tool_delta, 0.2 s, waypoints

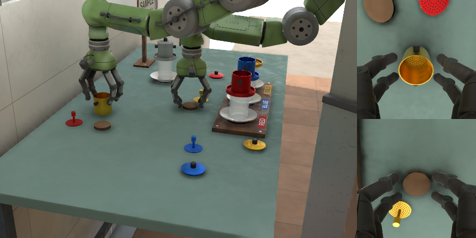R 50 535 1306, 1 100 0, -100 1 -2, 51, tips 18 -34 147, 18 33 147, -18 33 147, -18 -33 147. L -222 505 1259, 0 100 -1, -90 1 44, 61, tips 19 38 146, 18 -38 147, -18 -38 146, -18 38 147. Base. Camera 557, 1 42 91, 100 -2 0

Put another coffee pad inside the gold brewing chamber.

R500500509499500500501t500500500i500500500m500500500r500500500 L500500509500500500501t500500500i500500500m500500500r500500500 B500500499
